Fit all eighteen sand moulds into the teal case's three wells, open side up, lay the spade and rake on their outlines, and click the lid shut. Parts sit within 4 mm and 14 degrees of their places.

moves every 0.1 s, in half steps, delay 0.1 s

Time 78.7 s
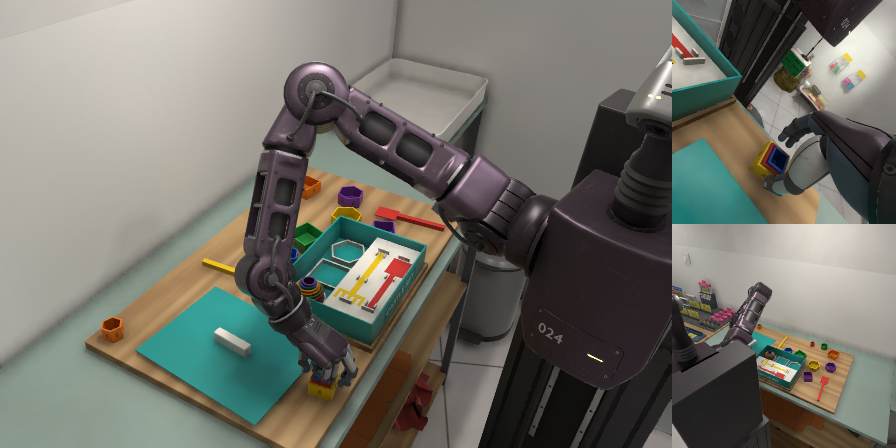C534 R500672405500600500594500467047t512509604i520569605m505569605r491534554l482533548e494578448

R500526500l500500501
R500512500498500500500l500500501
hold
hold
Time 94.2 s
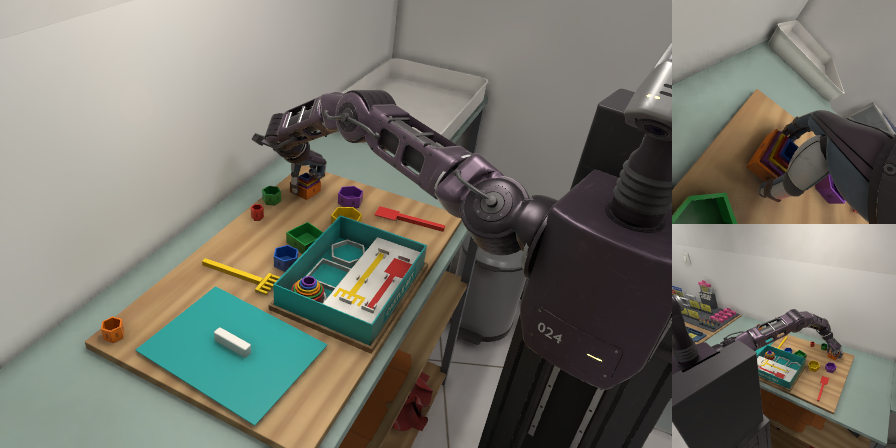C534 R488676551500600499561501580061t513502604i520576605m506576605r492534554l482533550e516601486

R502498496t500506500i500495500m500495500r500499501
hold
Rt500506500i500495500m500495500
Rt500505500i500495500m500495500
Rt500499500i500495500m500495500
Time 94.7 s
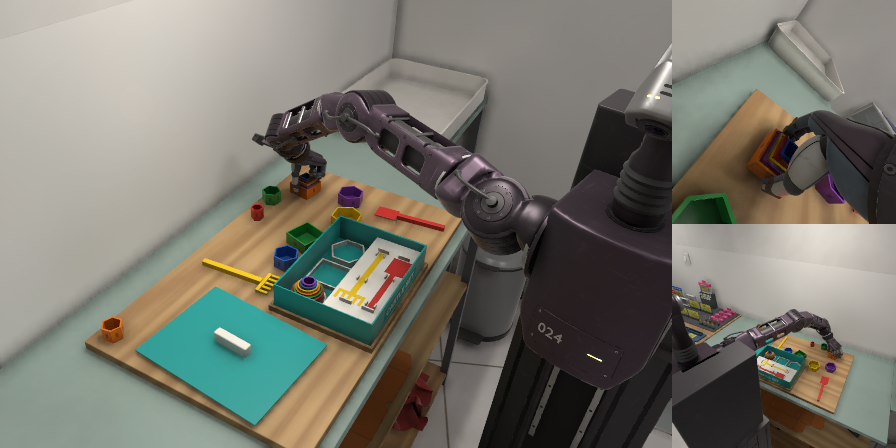C534 R489676551500600499561500580052t513507604i520571605m506572605r492534555l482533550e516601486

Rt500501500i500499500m500499500
Rt500507500i499498500m500499499r500500499l500500499
Rt501514499i499497500m500497499r500500498l500500498
R502496496t501515499i499495500m500495499r500500497l501500498
R504478490t501513499l501500498e512480503
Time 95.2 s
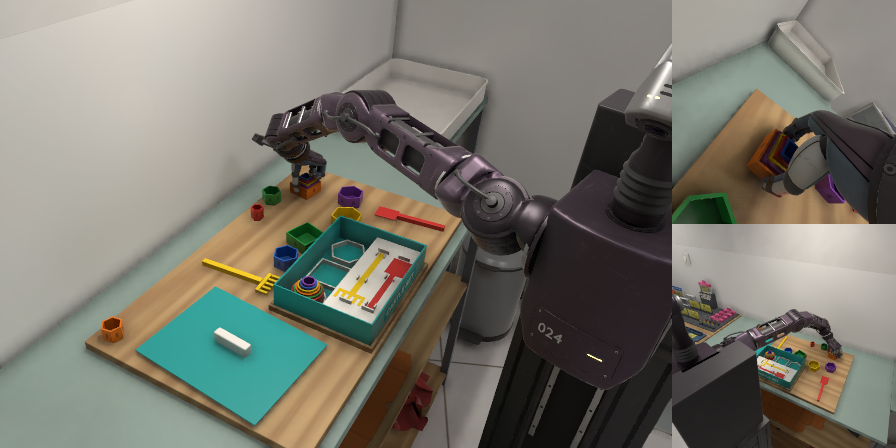C534 R489676551500600499561500580049t513508604i520570605m506570605r492534554l482533549e516601486

R503454482502502502500i500493499m499493499r500500498l501500498e520456507
R504440462502504502500r500500498l500500498
R505440440502506500500r500500498l500500498
R504456416500506500500
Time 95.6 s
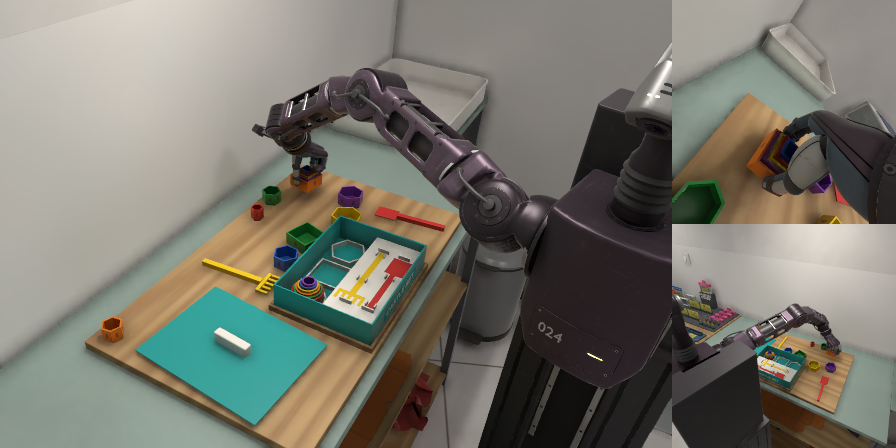C534 R489668546500600500562500578048t513509604i520570605m505570605r492533551l483533546e520593487

R503478398500508500500t500513499r500500498l500501498
R505492388500510500500
R507496386498512500500
R507496386498512500500m500494499r500501498l500501499
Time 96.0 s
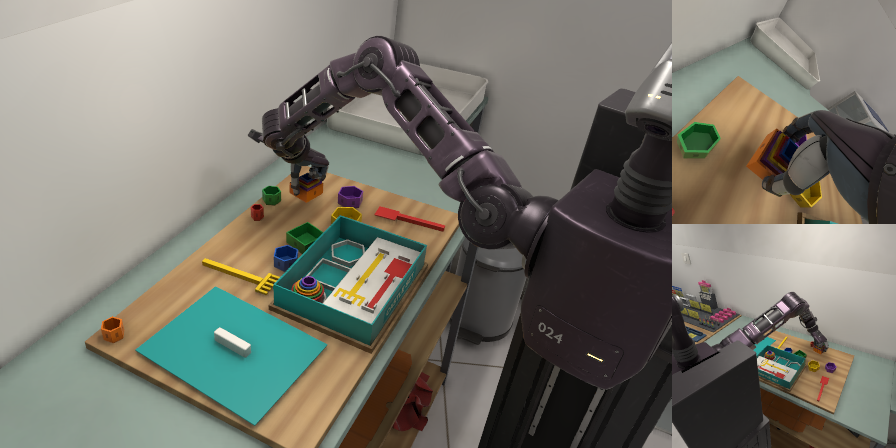C534 R490663525499600501567499575048t512509604i520570605m505570605r492533549l482534544e522578483

R507496388498512500500e487470473
R505500400498510498500e481476469
R504504416498508498500e474482467
R503510446498506500500r499501499l500501499e479494479
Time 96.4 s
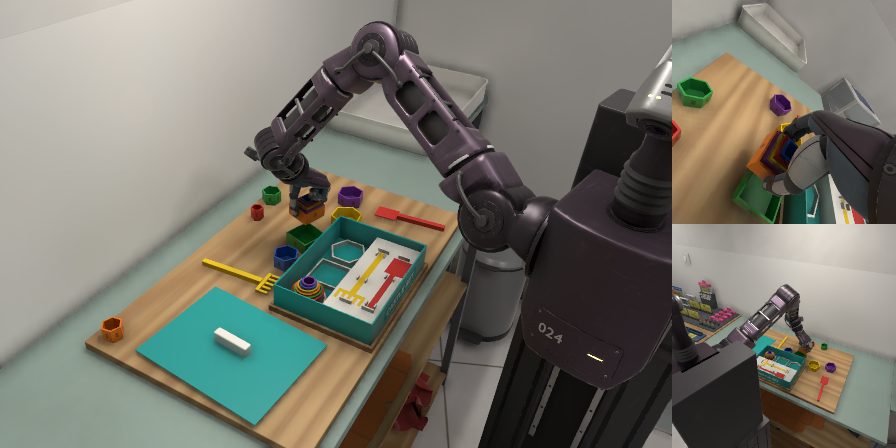C534 R490663504500600501572499570048t512509604i520570605m505570605r492534548l482534543e520571477

R503514474
R502512492
R502506498
hold
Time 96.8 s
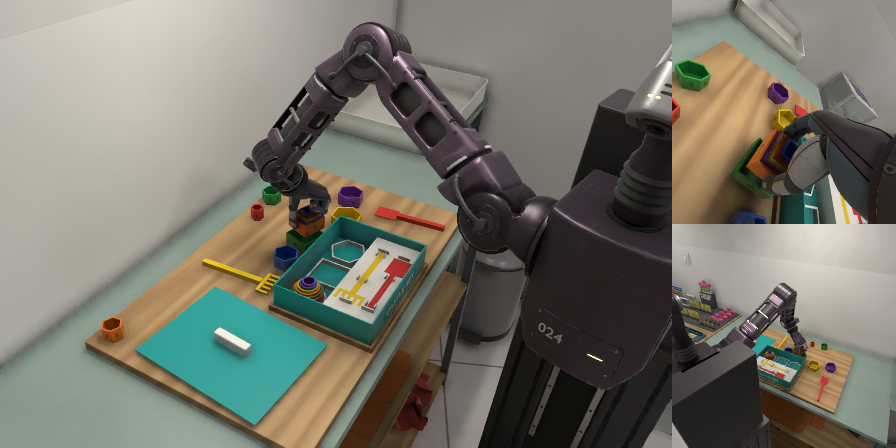C534 R490665499500600501573500568048t512509604i520570605m505570605r491535547l482535543e517570475

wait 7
R500500498
hold
hold
hold
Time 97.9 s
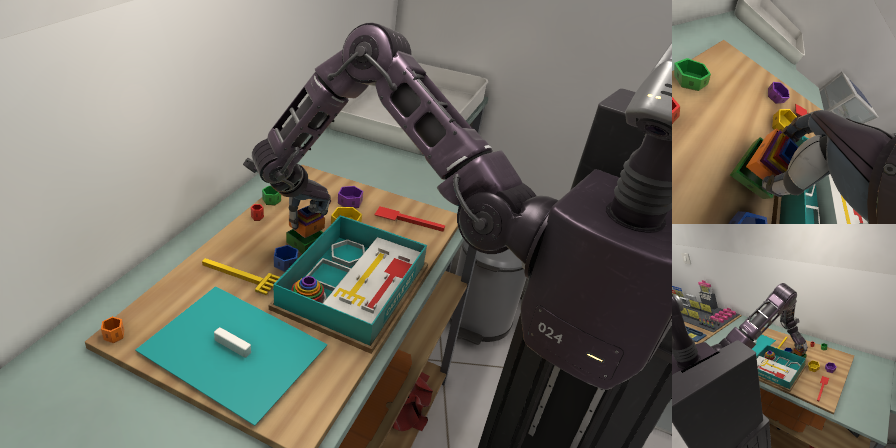C534 R490666499500600500573500568048t512509604i520570605m505570605r491535547l482535543e517571475

R502500498
R502504498
R500508498
R500510498500498498500
R500512496
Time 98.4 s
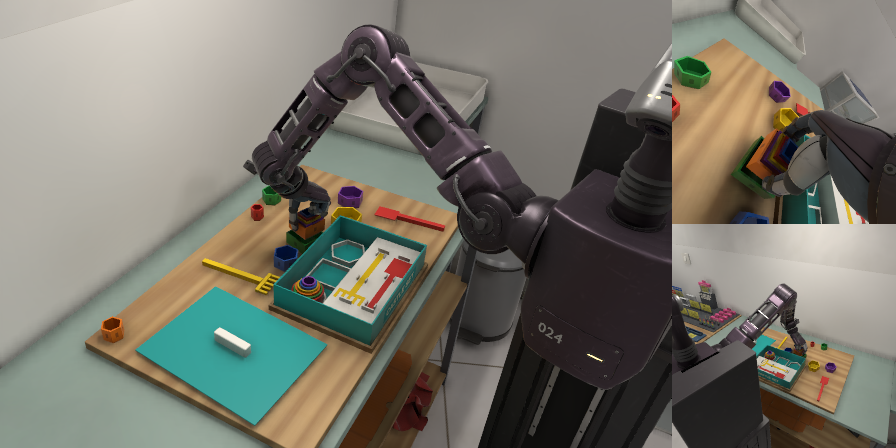C534 R490667499500600500573500568048t512509604i520570605m505570605r491535547l482535543e516571475

R500512496
R500510498
R502510498
R502510498
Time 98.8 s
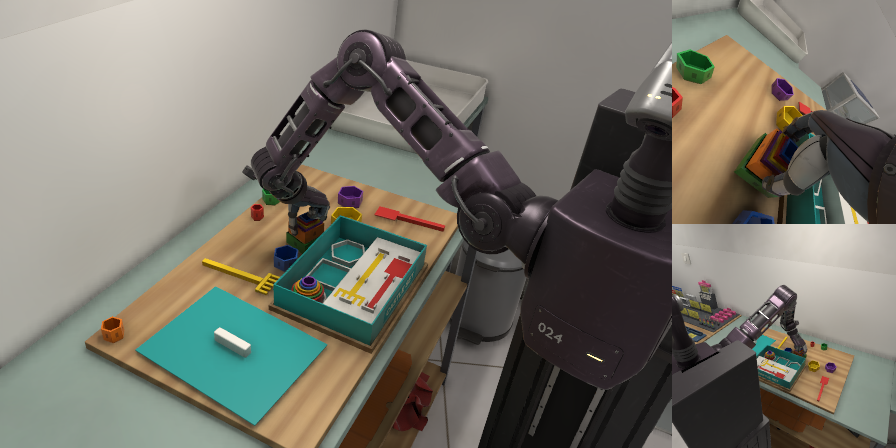C534 R490670499501600500573500569048t512509604i520570605m505570605r491535547l482535543e515573475

R502510498500498500500
R500510498
hold
hold
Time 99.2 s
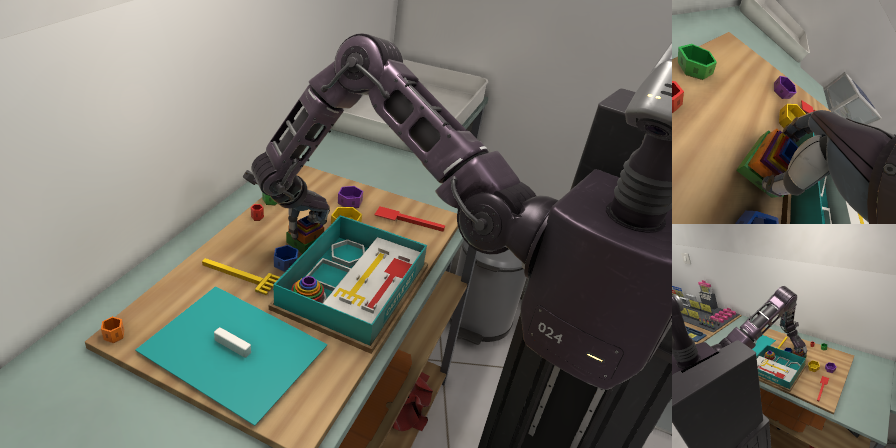C534 R490672499501600500572500569048t512509604i520570605m505570605r491535547l482535543e514575475

R502498498
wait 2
Rt500507500i500497500m500497500
Rt500499500i500499500m500499500
Rt500498500i500502500m500502500
Rt500496500i500505500m500504500
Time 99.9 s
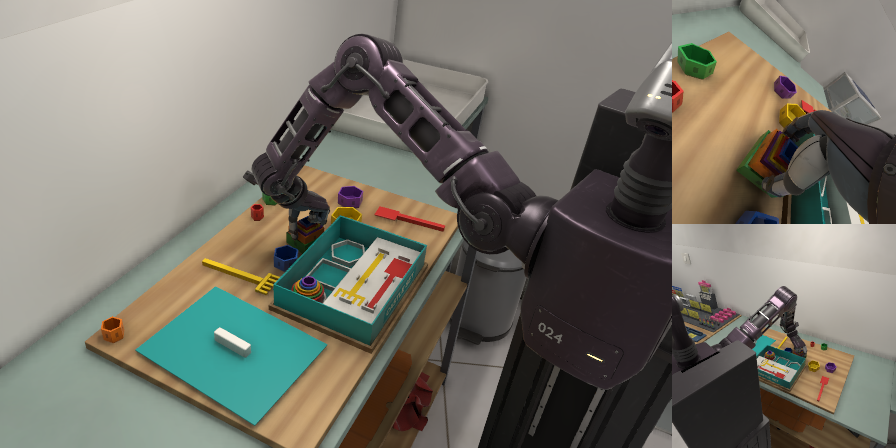C534 R490672499501600500572500569050t512507605i520570605m505570605r491535547l482535543e514575475

Rt500491500i500510500m500510500r500500501l500500501
Rt500493500i500508500r500499505l501497503
Rm500505500r500499504l500499503
Ri500501500l501499505
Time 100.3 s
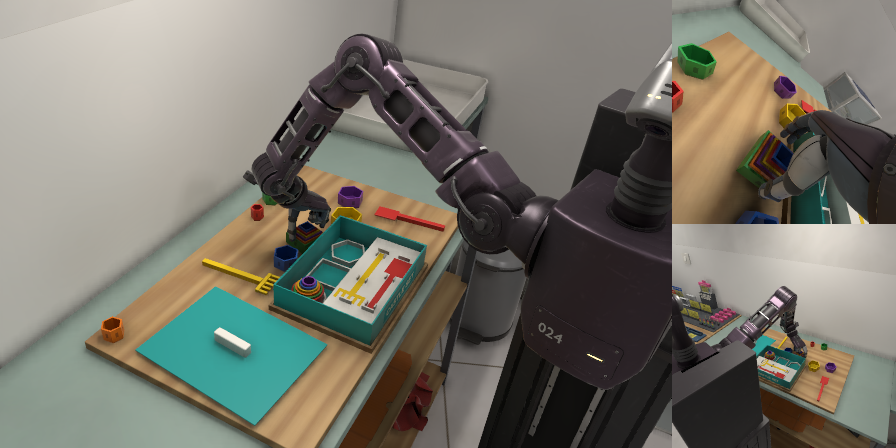C534 R490672499500600500572500569066t512500605i520579605m505578605r491535548l482534544e514575475

R500508498r500500502
R500524498l501499503
R500528498500500502500r500500502l500499502
R500516498r500500502
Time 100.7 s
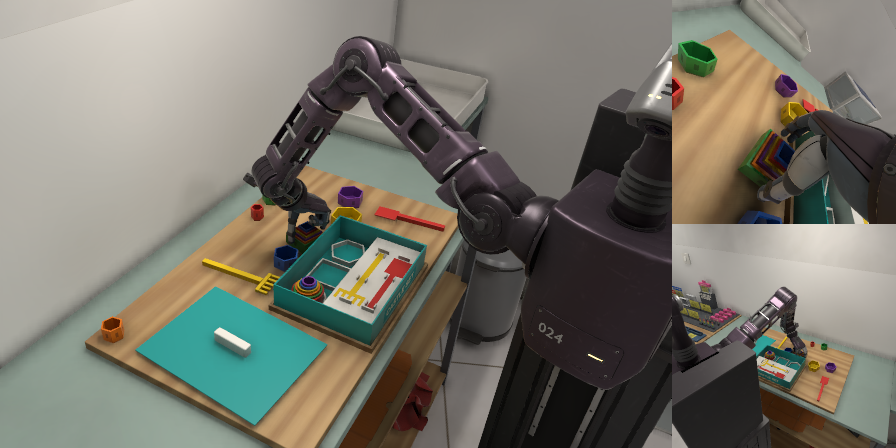C534 R490674499500600500572500569068t512499605i520580605m505580605r491534552l482533549e513577476

Rl500500501
Rr500500502
hold
Rt501505500i500494500m500495500
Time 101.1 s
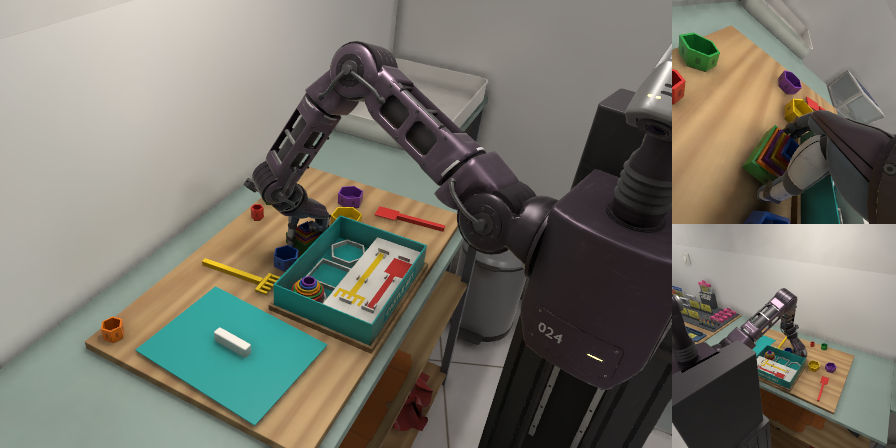C534 R490676499500600500572500569068t512499605i520580605m505580605r491534555l482533550e513578476

hold
Ri500494500m500495500
Rt500504500i500499500m500495500
Rt500505500m500495500
Rt500502500i500498500m500499500
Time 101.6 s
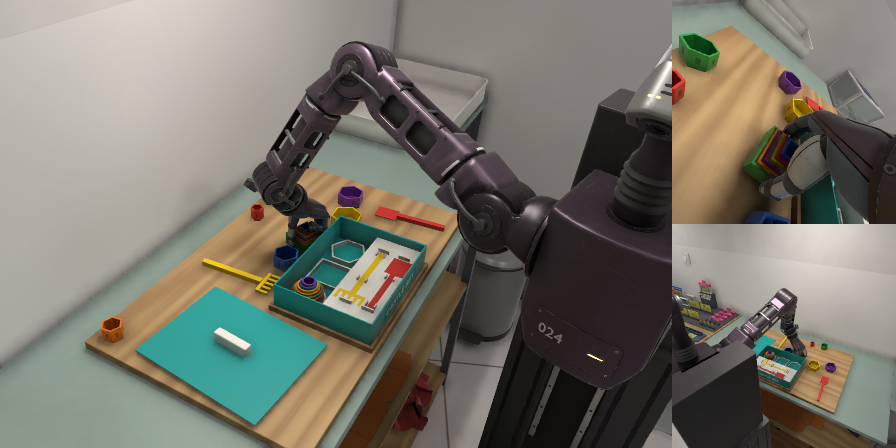C534 R490676499500600500572500569058t513504605i520575605m505574606r491534555l482533550e513578476

Rt500506500i500495500m500498499r500500499l500500499
Rt500511500i499493500m500495499r500500497l501500498
R502496498t500513500i499493500m500494499
R502474498i499492500m500493499r500500498l501500498
R502448498t501513499r500500498l501500498
R502422496502500498500r500500498
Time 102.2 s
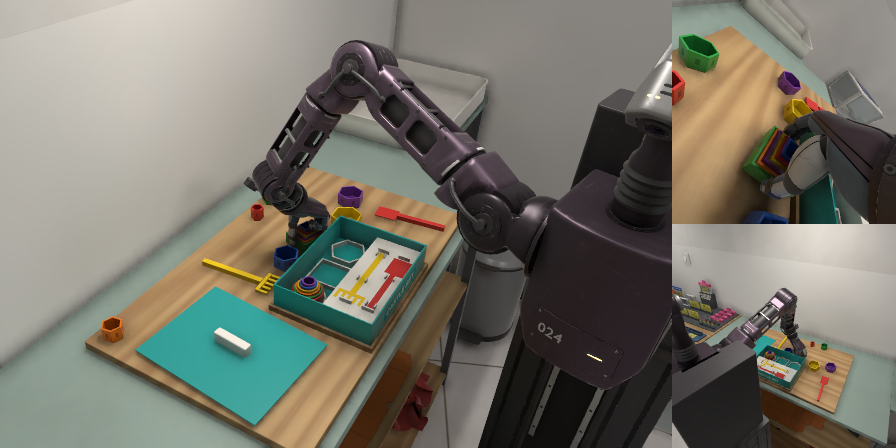C534 R490675499500600500572500569056t512505605i520573605m505573605r491534553l483533548e513576476

R504410494502498498500r500500498l500500498
R509428478500494500500
R520460457500488500500t501513500i500493500r500500498l500500498
R533484430500478500500
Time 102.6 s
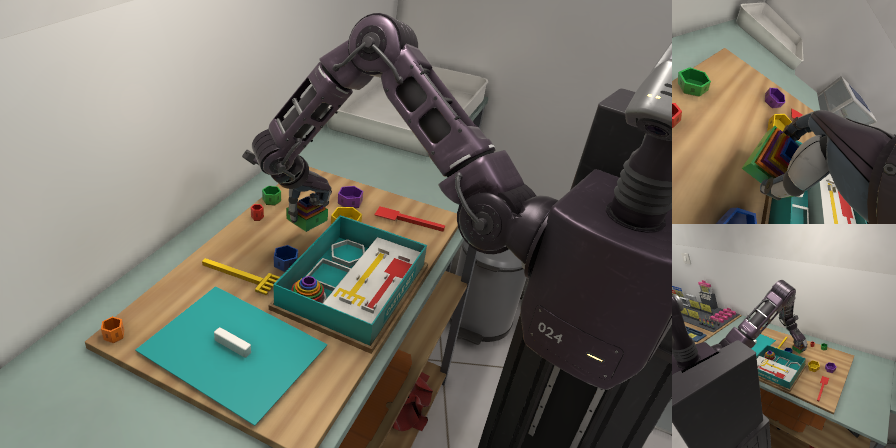C534 R491659497500600501571500571055t513505604i520573605m505573605r492534550l482533546e520565473

R542496410500470500500
R544500406500470500500r500501498l500501499
R540504414500472498500
R527518441498482498500
